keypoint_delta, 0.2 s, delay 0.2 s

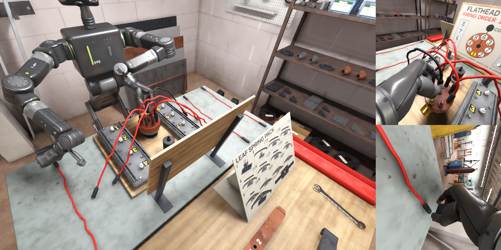R -596 716 488, -46 77 44, -69 0 -73, 17, tips 15 24 124, 15 69 125, 6 43 74, -10 40 66, -21 39 60. L -183 563 724, 17 71 -69, -98 5 -19, 2, tips 14 -35 123, 16 -59 124, 6 -45 63, -10 -43 56, -22 -42 51. Base. Camera 764, 3 68 73, 100 -5 0

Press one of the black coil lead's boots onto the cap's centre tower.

R500500500497500497503500503t500499500i500500500m500500500r500500499l500500499 L505511487504506505495506504t506466483i506532483m500500500r500500500l501501501 B500500500
